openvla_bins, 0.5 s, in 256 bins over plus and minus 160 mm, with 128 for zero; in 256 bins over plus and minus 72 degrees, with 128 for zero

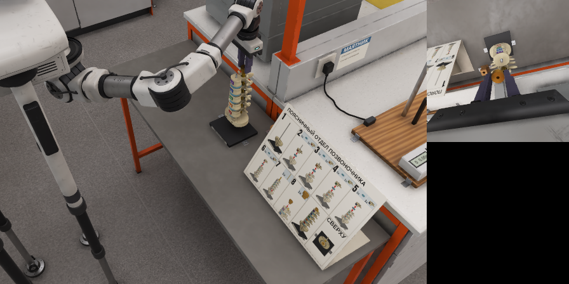R 102 -249 1373, 0 66 75, -52 -64 56, 27. Base. Camera 1171, 1 -66 -75

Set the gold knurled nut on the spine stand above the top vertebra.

112 131 132 128 128 128 57 128 128 128
